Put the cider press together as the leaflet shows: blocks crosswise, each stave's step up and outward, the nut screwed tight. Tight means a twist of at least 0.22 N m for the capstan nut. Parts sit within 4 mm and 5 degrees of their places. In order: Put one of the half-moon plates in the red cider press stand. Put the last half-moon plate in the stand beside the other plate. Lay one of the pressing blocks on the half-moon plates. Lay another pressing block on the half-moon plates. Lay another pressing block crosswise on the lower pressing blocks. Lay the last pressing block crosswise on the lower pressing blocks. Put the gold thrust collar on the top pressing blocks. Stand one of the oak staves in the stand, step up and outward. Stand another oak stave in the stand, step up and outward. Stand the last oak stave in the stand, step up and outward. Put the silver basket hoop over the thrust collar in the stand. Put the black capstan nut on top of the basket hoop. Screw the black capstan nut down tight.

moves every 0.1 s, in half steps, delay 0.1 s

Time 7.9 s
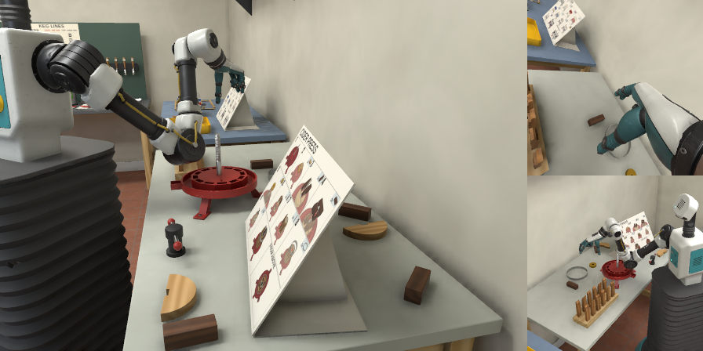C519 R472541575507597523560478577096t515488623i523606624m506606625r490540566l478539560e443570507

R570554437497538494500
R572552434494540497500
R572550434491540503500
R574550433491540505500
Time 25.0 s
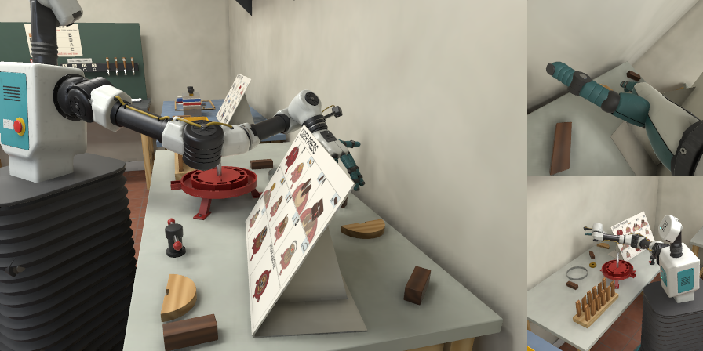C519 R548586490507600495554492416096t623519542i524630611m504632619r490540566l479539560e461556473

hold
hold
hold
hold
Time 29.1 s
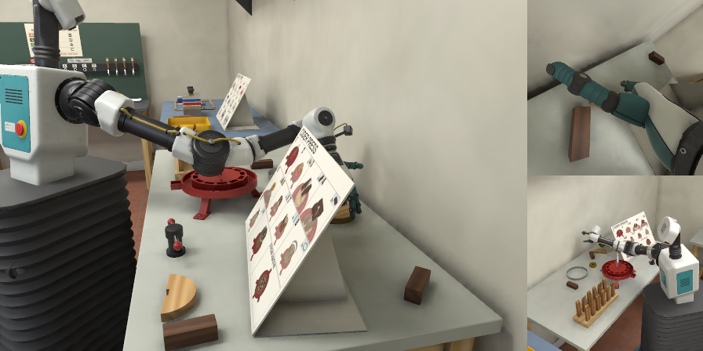C519 R548600496489599510552515416096t623519542i525631610m504632618r490540566l479539560e463565485

R459468517493510481500
R457478519493508481500
R463484516496506484500
R476492512499504493500
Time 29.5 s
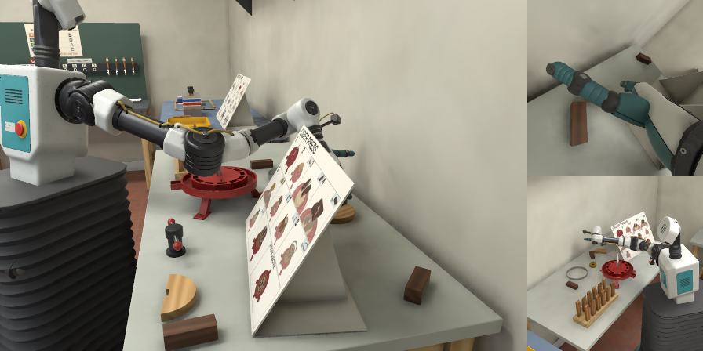C519 R543595498501600506549505413096t623519542i525630610m504632618r490540566l479539560e461559473

hold
hold
R497494497500500500500
R494494497t498495509i500492506m502484506l501500500
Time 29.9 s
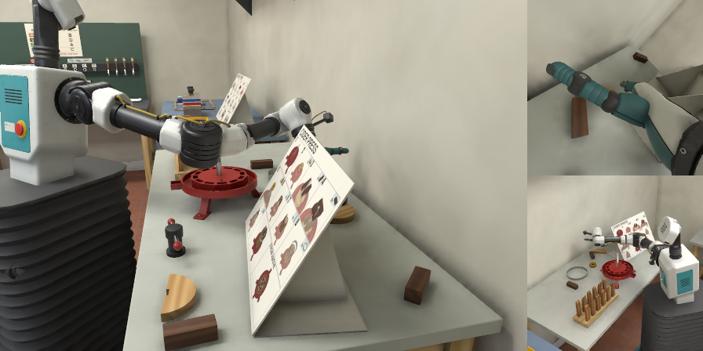C519 R540595500504600505548503412096t623519542i525630610m504632618r490540566l479539560e461554469

Rt484481538i499475514m503474507
Rt460473559m502478505
Rt431474563
Rt409487544l499500500
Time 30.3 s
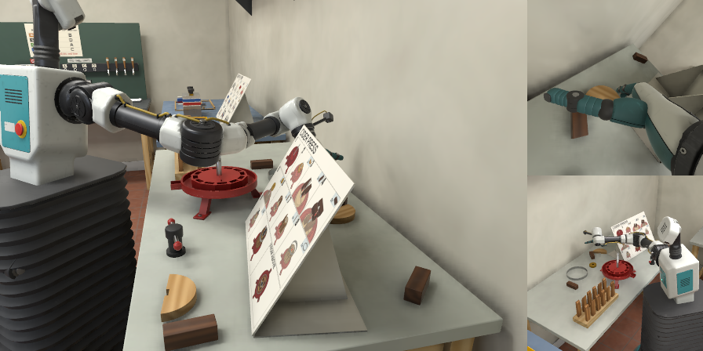C519 R540594500504600505548503412096t597495591i524608623m506608625r490540566l479539560e461553469

Rl501500500
Rl500500499
hold
Rt496501500
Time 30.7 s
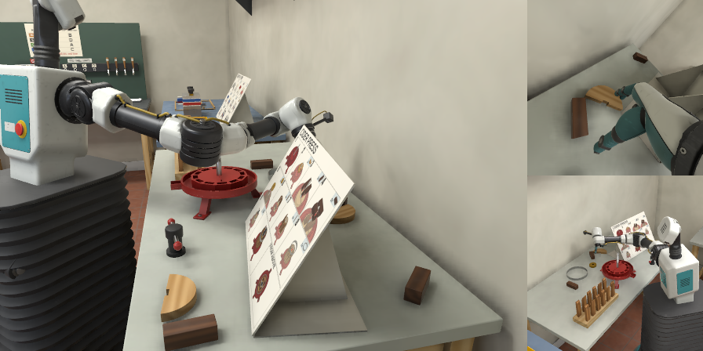C519 R540594500504600505548503412096t519487623i523606624m506607625r490540566l479539560e461553469

hold
R496498498e497512506
Re494524511
R496498496e491530517
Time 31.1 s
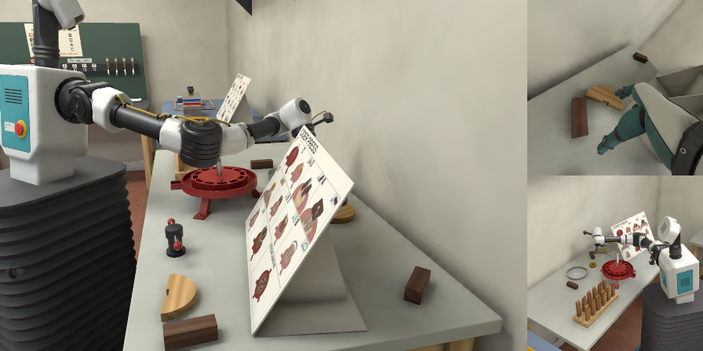C519 R540595500504600506548503412096t515488623i523606624m506607625r490540566l478539559e461555470

Re490526521
Re487522524
Re487516527
Re485508528
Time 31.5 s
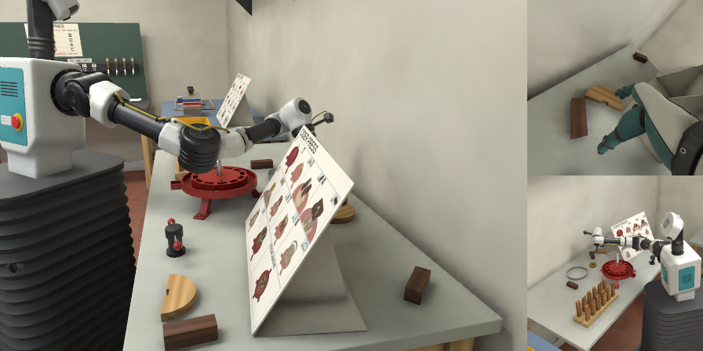C519 R540594500504600506547503412096t515488623i523606624m506607625r490540566l478539559e459558474

Re484502526
Re485496525
Re487494524
Re488492519
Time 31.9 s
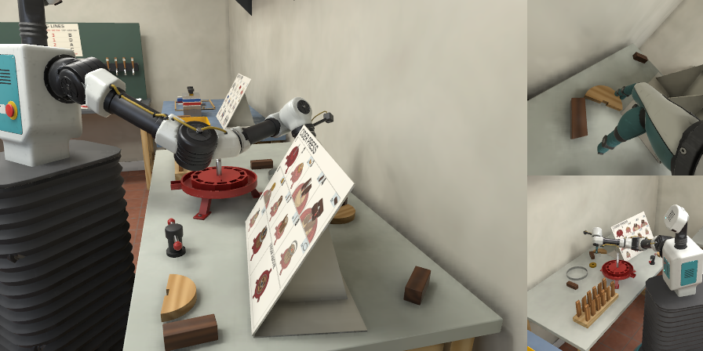C519 R540595500504600506548503412096t515488623i523606624m506607625r490540566l478539559e456557478

R497496500e491490517
R497494500e493490513
Re496492510
hold
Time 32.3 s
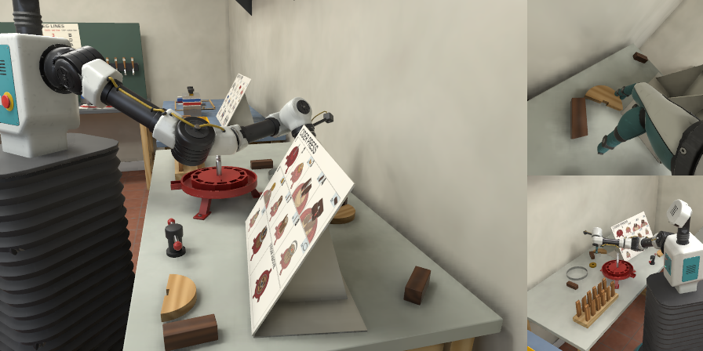C519 R540594500504600506548503412096t515488623i523606624m506607625r490540566l478539559e454555481

hold
hold
hold
hold
hold
